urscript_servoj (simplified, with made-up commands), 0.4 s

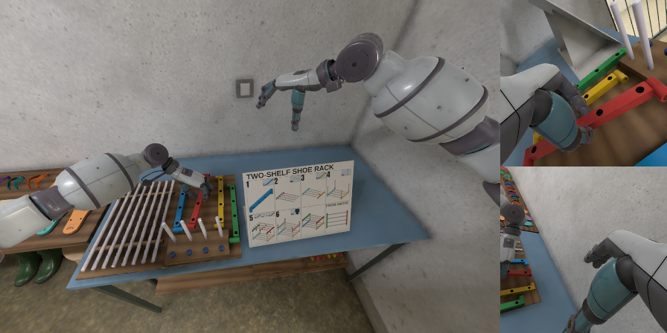R joints 83 57 -48 115 80 -61 6, 691 -165 423, 20 20 -96, 67 69 28, 119, tips 21 -14 152, 30 130 154, 6 130 155. L joints 76 48 -73 90 -72 63 111, 657 155 70, -1 -7 -100, 14 99 -7, 17, tips 21 -39 153, 30 -76 154, 6 -77 155. Torso joints 514. Base. Head -7 43. Camera 173 -10 691, 72 -9 -69, -12 -99 0
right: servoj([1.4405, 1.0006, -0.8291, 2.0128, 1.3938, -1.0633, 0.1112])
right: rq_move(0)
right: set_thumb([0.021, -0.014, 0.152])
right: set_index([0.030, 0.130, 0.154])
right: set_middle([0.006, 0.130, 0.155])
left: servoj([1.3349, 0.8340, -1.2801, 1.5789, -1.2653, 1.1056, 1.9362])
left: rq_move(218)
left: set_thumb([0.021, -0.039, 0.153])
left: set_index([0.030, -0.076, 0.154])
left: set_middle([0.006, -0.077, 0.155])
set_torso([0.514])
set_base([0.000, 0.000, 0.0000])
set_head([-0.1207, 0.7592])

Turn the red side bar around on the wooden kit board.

right: servoj([1.4404, 1.0014, -0.8287, 2.0139, 1.3939, -1.0632, 0.1116])
left: servoj([1.3826, 0.7632, -1.2850, 1.4788, -1.2088, 1.3266, 1.7000])
left: rq_move(249)
left: set_thumb([0.022, -0.051, 0.149])
left: set_index([0.030, -0.068, 0.152])
left: set_middle([0.006, -0.073, 0.153])
set_base([0.000, 0.000, -0.0003])
